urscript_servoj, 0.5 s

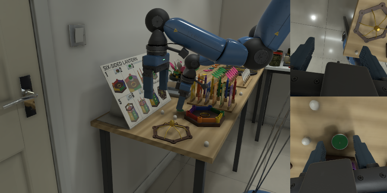R joints -32 26 49 -4 -63 18, 539 52 45, 20 5 -98, 26 -97 0, 58. L joints 27 18 97 0 -114 -27, 483 418 235, 0 0 -100, 0 -100 0, 94. Torso joints 832. Base. Camera 126 1092 489, 48 -81 -34, -86 -51 0
servoj([-0.5537, 0.4500, 0.8478, -0.0708, -1.1010, 0.3144]) # right
rq_move(98) # right
servoj([0.4647, 0.3088, 1.6856, -0.0002, -1.9944, -0.4647]) # left
rq_move(0) # left
set_torso([0.832])
set_base([0.000, 0.000, 0.0000])

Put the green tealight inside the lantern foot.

servoj([-0.5487, 0.4887, 0.7090, -0.0639, -0.9981, 0.3141]) # right
servoj([0.4647, 0.3081, 1.6872, -0.0001, -1.9951, -0.4647]) # left
set_base([0.000, 0.000, 0.0002])
